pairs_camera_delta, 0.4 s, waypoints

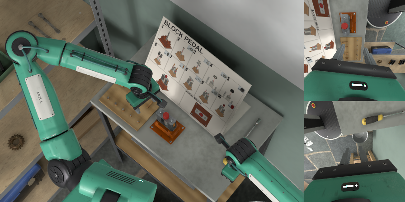R 276 237 1684, 5 40 91, 65 -71 27, 29. L -23 12 1792, 8 40 92, -78 59 -19, 60. Base. Camera 1857, -7 -40 -91

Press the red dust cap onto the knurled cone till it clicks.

R: position x=+0 y=+0 z=+0 rotation rx=+0.0 ry=+0.1 rz=+0.0 | L: position x=-80 y=-18 z=-12 rotation rx=-0.1 ry=-0.4 rz=-0.3 | base forward=+0 left=+0 turn_left=+0.0
